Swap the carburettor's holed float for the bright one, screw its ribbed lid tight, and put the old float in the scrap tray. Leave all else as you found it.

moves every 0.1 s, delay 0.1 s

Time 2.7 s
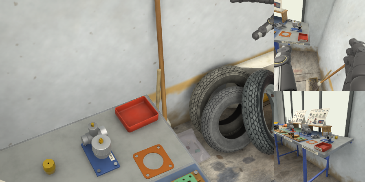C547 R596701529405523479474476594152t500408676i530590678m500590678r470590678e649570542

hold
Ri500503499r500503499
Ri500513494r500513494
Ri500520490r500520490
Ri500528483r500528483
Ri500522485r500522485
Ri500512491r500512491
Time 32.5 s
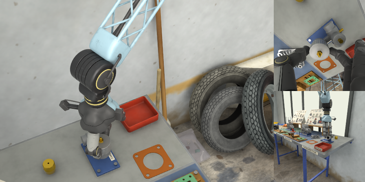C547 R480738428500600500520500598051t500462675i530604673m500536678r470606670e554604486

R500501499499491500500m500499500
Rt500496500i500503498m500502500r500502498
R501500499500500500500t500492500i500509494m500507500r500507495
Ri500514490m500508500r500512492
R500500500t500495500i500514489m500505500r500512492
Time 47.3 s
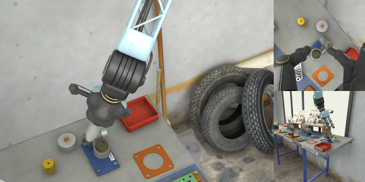C547 R476727430465592517532494595046t500464676i530620661m500533678r470625657e553583481

R508502497501502503500i500504496
Ri500502498
hold
hold
hold
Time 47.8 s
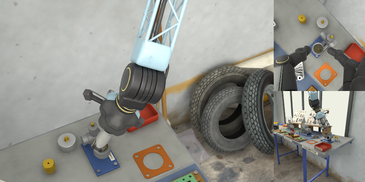C547 R481728428460589520535494594046t500464676i530625657m500534678r470625657e552581478

R499502500t500502500i500499501m500497500r500499501
R499505500t500505499i500495504m500493499r500495504
R499510500t500501500i500499500m500499500r500499500
R498513501i500501499m500502500r500501499
R499516500m500504501
R499517500
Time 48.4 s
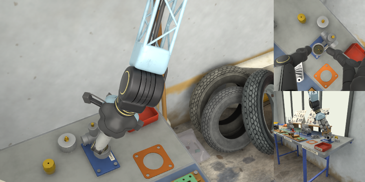C547 R480731428460589520535494594041t500466675i530623658m500531677r470623658e551584477

R500516499
R499513500
R501510499
R500506500t500501500m500498500
Rt500504500m500495500
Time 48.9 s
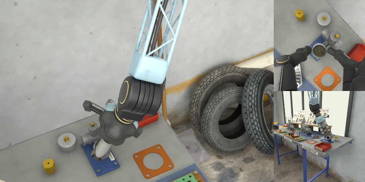C547 R480739428460590520535494594044t500466676i530625657m500533678r470625657e549590476

Rm500495500
Rt500504500m500495500
Rt500504500m500495500
Rt500504500m500495500
Rt500502500i500499501m500496499r500499501
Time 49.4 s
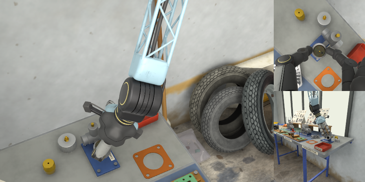C547 R479739428460589520535494594034t500470676i530625657m500527678r470625657e549590476

Rt500503499i500494505m500493497r500494505
Ri500493506r500493506
Rt500506499i500492506m500491498r500492506
Ri500492506m500491498r500492506
Rt500506499i500492506r500492506
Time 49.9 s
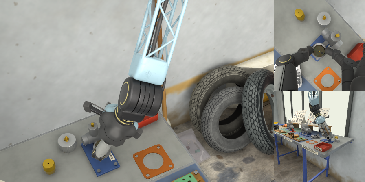C547 R479739428460589520535494594031t500471675i530618662m500525677r470618662e549590476

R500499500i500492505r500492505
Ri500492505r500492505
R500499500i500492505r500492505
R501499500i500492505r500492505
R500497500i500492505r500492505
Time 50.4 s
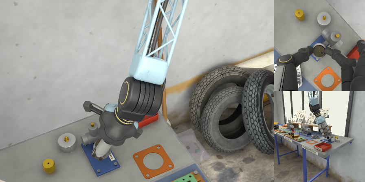C547 R479739428460589520535494594030t500472676i530606670m500525678r470606670e549590476

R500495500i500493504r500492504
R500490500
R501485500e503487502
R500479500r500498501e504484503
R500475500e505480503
